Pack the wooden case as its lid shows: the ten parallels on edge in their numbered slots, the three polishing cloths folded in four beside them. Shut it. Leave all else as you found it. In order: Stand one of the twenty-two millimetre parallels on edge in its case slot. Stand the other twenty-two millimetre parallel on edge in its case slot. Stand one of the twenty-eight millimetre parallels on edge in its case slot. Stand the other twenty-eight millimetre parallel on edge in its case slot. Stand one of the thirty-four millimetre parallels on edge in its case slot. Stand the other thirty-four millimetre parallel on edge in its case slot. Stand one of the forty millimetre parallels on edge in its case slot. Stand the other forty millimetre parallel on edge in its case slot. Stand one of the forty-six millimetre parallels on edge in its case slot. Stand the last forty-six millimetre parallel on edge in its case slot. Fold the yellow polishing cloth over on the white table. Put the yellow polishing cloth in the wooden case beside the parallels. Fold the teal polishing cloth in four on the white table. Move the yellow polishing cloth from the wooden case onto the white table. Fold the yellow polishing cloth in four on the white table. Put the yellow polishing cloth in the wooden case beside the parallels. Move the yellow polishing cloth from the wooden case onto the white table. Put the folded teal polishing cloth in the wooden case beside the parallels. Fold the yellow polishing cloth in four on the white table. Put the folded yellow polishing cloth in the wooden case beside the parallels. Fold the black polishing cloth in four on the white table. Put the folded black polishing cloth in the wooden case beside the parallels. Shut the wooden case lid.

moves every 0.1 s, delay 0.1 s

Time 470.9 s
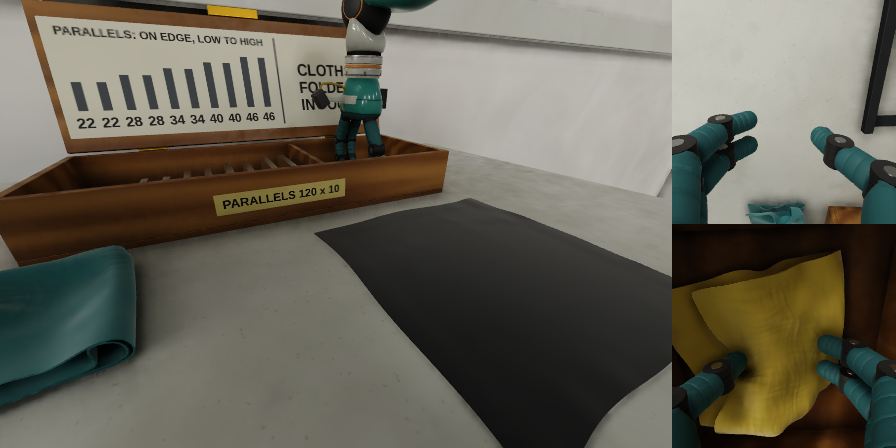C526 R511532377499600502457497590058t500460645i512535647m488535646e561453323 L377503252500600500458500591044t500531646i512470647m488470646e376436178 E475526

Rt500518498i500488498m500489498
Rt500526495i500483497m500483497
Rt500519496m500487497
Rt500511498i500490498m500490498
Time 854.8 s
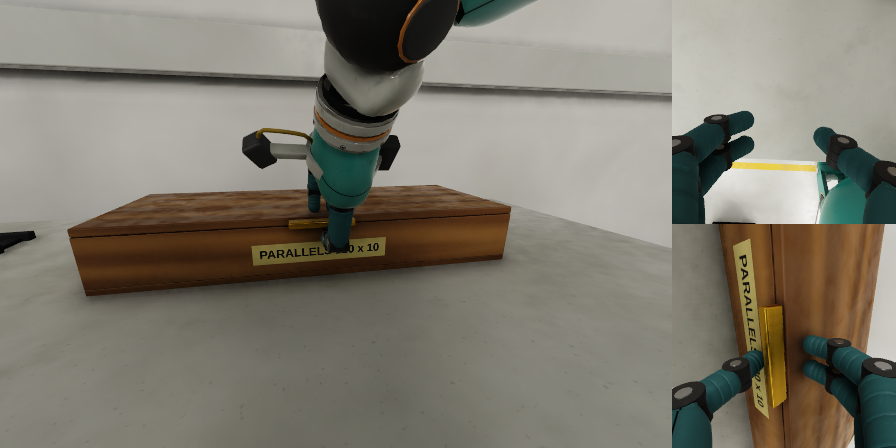C517 R498523338485570570485429569031t500476646i512524647m488524647e572449311 L413496269500600500598500521049t500533645i512468647m488467646e368440210 E488517

hold
Ri500499499
R501503501
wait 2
Ri500498500m500497500
Rt500499500i500499500m500498499 Lt500502500i500498500m500498500
R501502500
R501501499t500497500i500500499m500499499 Lt500504500i500496500m500496500
R501500498t500498500
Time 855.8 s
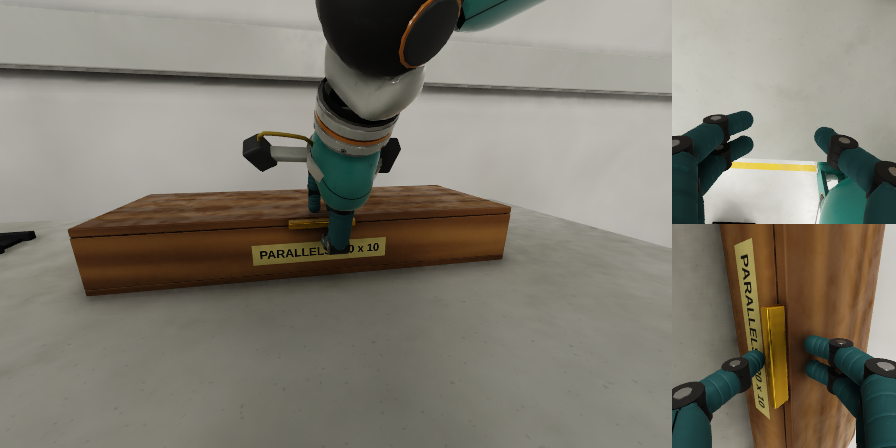C517 R498523338485570570485428568033t500475646i512525647m488525647e572450311 L413496269500600500598500521051t500535645i512467647m488466646e368440210 E488517

R501498498t500497500i500502500m500501500 Lt500504500i500496500m500496500
R501497496i500502500 Lt500504500i500496500m500497500
R501497495t500496500i500505501m500504500 Lt500504500i500496500m500496500
R502498493 Lt500504500i500496500m500496500
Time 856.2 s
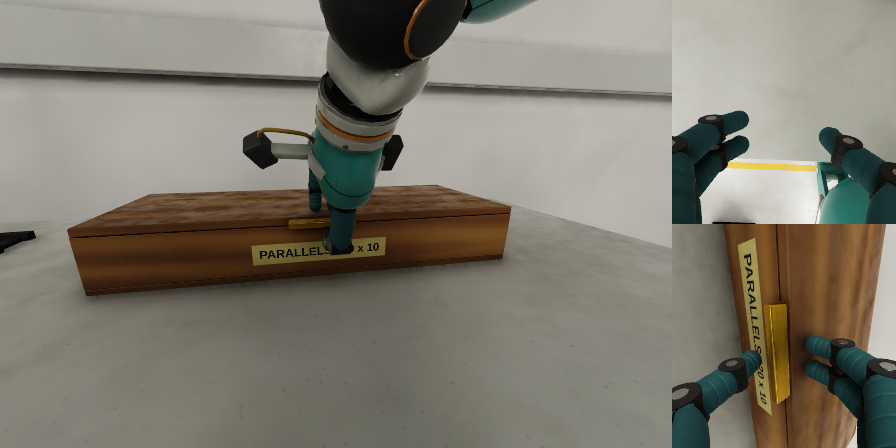C517 R499523336485570569485429569037t500472646i512526646m488526646e573449311 L413496269500600500598500521059t500539645i512463647m488463646e368440210 E488517

R502499490t500496500i500504500m500505500 Lt500504500i500496500m500496500
R502499489t500497500i500503500m500504500 Lt500504500i500496500m500496500
R502499488t500497500i500504500m500504500 Lt500504500i500496500m500496500
R503499488t500496500i500504500m500504500 Lt500504500i500496500m500496500
